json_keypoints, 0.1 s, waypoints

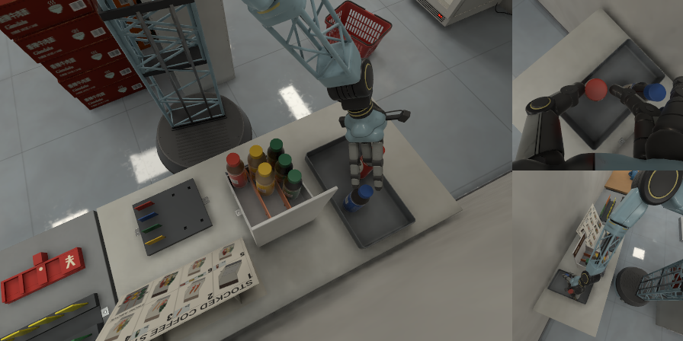R 654 582 193, 33 42 -85, 82 -57 3, 43, tips 0 -35 176, 30 124 157, 0 32 178, -30 125 157. Base. Camera 913 184 902, -38 5 -93, 24 97 -4
{"arm": {"points": [614.4, 531.6, 294.7, 627.6, 600.4, 192.2, 679.5, 564.3, 194.2], "thumb": [0.0, -34.5, 176.1], "index": [30.3, 124.3, 157.0], "middle": [0.0, 32.0, 178.3], "ring": [-30.3, 124.7, 157.0]}, "base": [0.0, 0.0, 0.000]}

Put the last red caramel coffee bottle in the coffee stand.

{"arm": {"points": [616.0, 530.9, 295.0, 630.3, 598.1, 192.7, 676.7, 566.7, 193.9], "thumb": [0.0, -29.5, 174.6], "index": [30.3, 122.4, 158.5], "middle": [0.0, 24.5, 176.3], "ring": [-30.3, 123.7, 158.1]}, "base": [0.4, 0.0, 0.000]}
